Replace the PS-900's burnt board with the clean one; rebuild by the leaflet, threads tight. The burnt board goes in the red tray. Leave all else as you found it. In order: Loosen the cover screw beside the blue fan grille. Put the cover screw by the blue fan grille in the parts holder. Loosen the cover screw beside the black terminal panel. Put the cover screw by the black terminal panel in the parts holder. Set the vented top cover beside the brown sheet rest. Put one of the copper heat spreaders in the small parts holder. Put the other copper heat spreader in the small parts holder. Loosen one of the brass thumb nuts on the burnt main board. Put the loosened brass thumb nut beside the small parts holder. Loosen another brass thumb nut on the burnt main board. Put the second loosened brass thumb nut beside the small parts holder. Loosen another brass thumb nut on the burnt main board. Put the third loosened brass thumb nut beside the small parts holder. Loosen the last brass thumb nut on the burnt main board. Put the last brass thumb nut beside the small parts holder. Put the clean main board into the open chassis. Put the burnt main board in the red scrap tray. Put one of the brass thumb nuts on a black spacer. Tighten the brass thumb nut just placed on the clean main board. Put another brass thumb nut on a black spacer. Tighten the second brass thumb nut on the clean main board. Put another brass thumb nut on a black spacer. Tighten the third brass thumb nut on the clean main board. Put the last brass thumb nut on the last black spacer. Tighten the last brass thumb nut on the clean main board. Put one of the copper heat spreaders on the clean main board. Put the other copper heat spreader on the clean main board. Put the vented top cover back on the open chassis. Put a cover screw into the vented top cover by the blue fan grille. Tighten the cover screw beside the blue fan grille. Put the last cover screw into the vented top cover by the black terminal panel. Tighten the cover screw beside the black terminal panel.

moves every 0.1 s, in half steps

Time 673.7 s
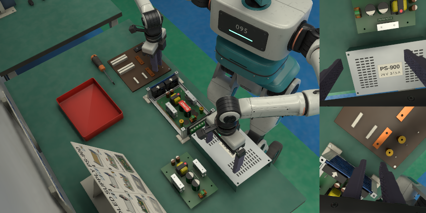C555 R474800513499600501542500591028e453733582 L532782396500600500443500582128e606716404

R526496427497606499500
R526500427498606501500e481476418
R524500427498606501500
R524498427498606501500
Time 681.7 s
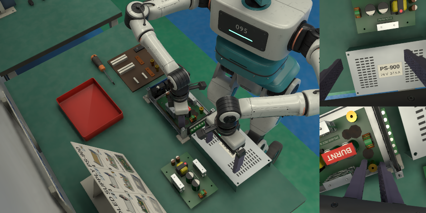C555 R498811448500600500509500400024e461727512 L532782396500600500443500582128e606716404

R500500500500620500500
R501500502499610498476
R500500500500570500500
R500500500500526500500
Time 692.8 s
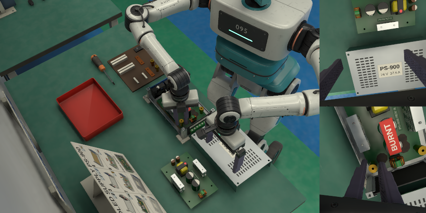C555 R498811448500600500600500498024e460731512 L532782396500600500443500582128e606716404

R500500500500620500500
R500500500500618500500
R500500500500618500500
R500500500500620500500e504486498
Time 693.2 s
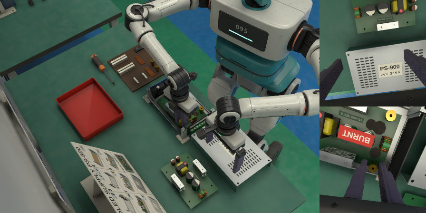C555 R498811448500600500561500421024e461730512 L532782396500600500443500582128e606716404

R500500500500620500500
R502500499500618500500
R500500500500618500500
R500500500500620500500
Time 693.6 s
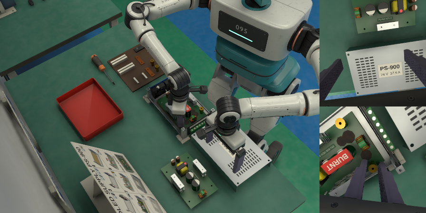C555 R498811448500600500487500401024e461728512 L532782396500600500443500582128e606716404

R500500500502612499476
R500500500502570499500
R500500500500526500500
hold
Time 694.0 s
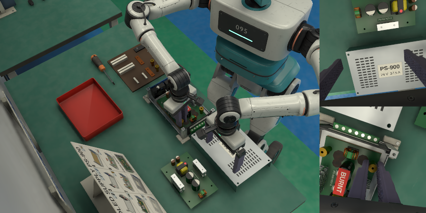C555 R498811448500600500429500429016e462727512 L532782396500600500443500582128e606716404

hold
hold
hold
R500500500500450500500e500498500
R500500500500400500500
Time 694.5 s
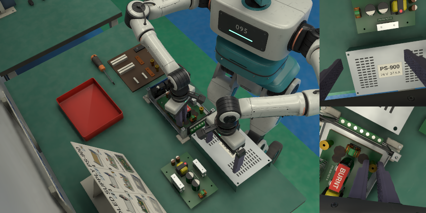C555 R498811448500600500449500414016e462726512 L532782396500600500443500582128e606716404

R500500500500382500500
R500500500500380500500
R500500500500380500500
R500500500500382500500
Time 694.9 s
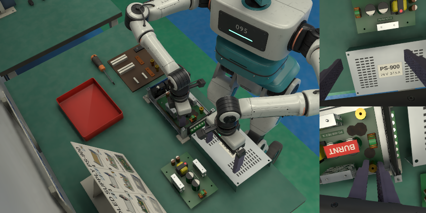C555 R498811448500600500525500403016e461729512 L532782396500600500443500582128e606716404

R500500500500382500500
R500500500500380500500e500502500
R500500500500380500500
R500500500500380500500
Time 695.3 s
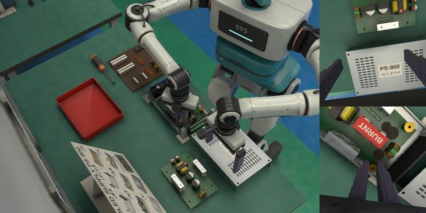C555 R498811448500600500595500470016e461730512 L532782396500600500443500582128e606716404

R500500500500380500500
R500500500500382500500
R500500500500382500500
R500500500500380500500
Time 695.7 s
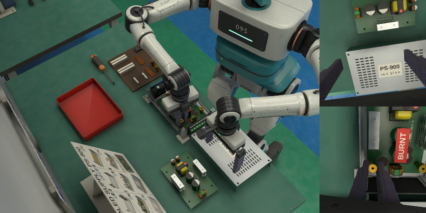C555 R498811448500600500583500556016e460732512 L532782396500600500443500582128e606716404

R500500500500380500500e500500500
R500500500500380500500
R500500500500380500500
R500500500500382500500
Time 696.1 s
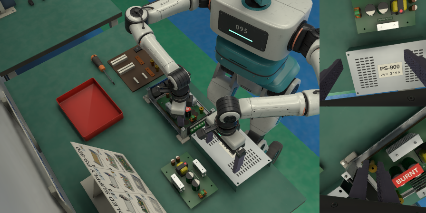C555 R498811448500600500507500600016e460733512 L532782396500600500443500582128e606716404

R500500500500382500500
R500500500500380500500
R500500500500380500500
R500500500500382500500e500500500
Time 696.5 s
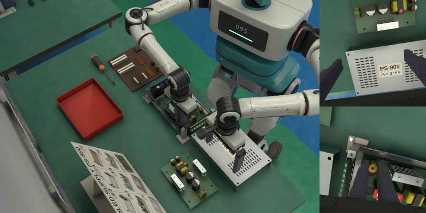C555 R498811448500600500427500568016e460735513 L532782396500600500443500582128e606716404

R500500500500382500500
R500502500500380500500
R500502500500380500500
R500502500500398500510
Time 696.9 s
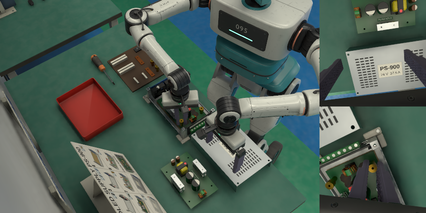C555 R498811448500600500401500486016e460735513 L532782396500600500443500582128e606716403

R500502500500480500508
R500502500500570500500e499492503
R500502500500612500500
R500502500500620500500
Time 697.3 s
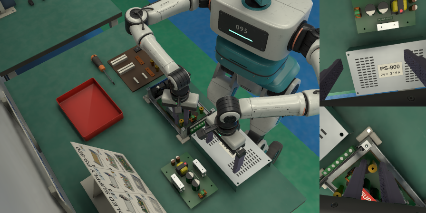C555 R498811448500600500403500524026e460735513 L532782396500600500443500582128e606716404

R500498500500620500500
R500498500500618500500
R500500500500618500500
R500500500500620500500e499492503
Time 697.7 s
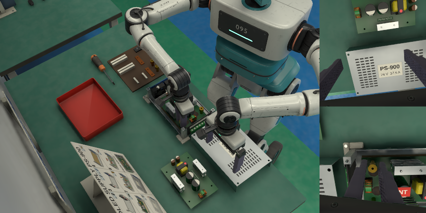C555 R498811448500600500468500595024e460734512 L532782396500600500443500582128e606716404

R500500500500620500500
R500500500500618500500
R500500500500618500500
R500500500500620500500
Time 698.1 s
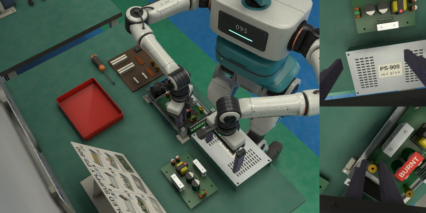C555 R498811448500600500545500589024e460733512 L532782396500600500443500582128e606716404

R500500500500620500500e499492503
R500500500498620501500
R500500500498618501500
R500500500500618500500e502490499
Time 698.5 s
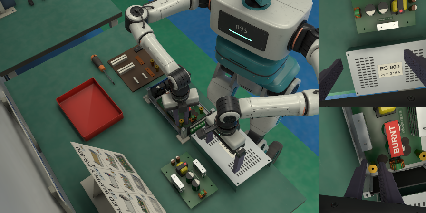C555 R498811449500600500600500510024e460732512 L532782396500600500443500582128e606716404

R500500500500620500500
R502500499500620500500
R500500500500618500500
R500500500500618500500
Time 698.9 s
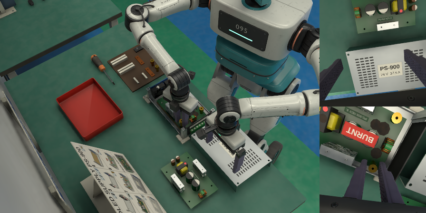C555 R498811448500600500569500428024e461730512 L532782396500600500443500582128e606716403

R500500500500620500500e501488502
R500500500500620500500
R500498500500618500500
R500500500500618500500
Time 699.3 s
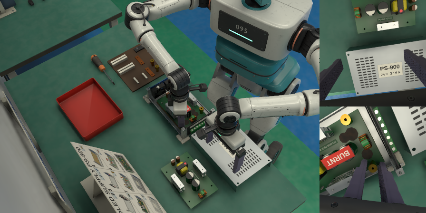C555 R498811448500600500498500400024e461728512 L532782396500600500443500582128e606716404

R500500500500620500500
R500500500500612500476e504488498
R500500500500570500500
hold
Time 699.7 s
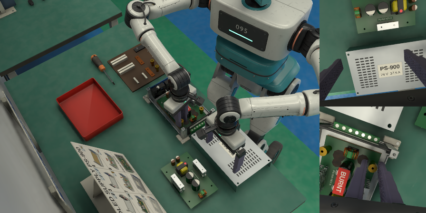C555 R498811448500600500429500429016e462726512 L532782396500600500443500582128e606716404

R500500500500504500500
hold
hold
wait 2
R500500500500450500500
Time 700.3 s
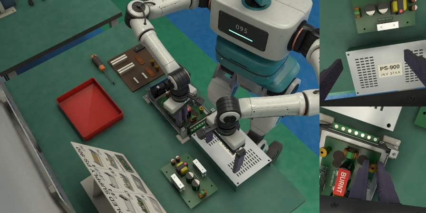C555 R498811448500600500429500430016e462726512 L532782396500600500443500582128e606716404

R500500500500400500500
R500500500500382500500
R500500500500380500500
R500500500500380500500e501504497
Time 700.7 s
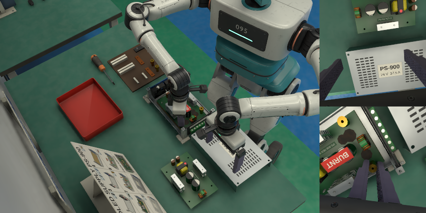C555 R498811448500600500503500400016e461729512 L532782396500600500443500582128e606716404

R500500500500382500500
R500500500500382500500
R500500500500380500500
R500500500500380500500
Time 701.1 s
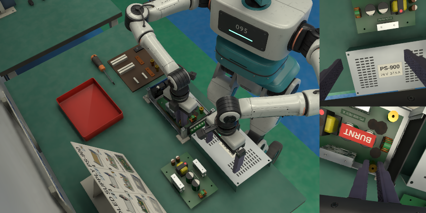C555 R498811448500600500573500431016e461730512 L532782396500600500443500582128e606716404

R500500500500380500500
R500500500500380500500
R500500500500382500500
R500500500500382500500e500500500
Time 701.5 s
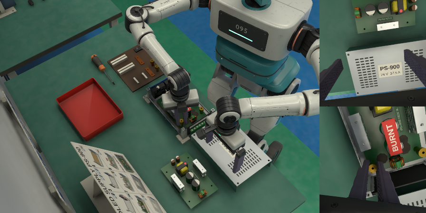C555 R498811448500600500597500525016e460732512 L532782396500600500443500582128e606716404

R500500500500380500500
R500500500500380500500
R500500500500380500500
R500500500500380500500
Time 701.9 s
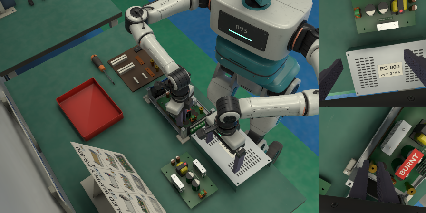C555 R498811448500600500540500592016e460733512 L532782396500600500443500582128e606716404

R500500500500382500500
R498498501500382500500
R498498501500380500500e500498500
R500500500500380500500
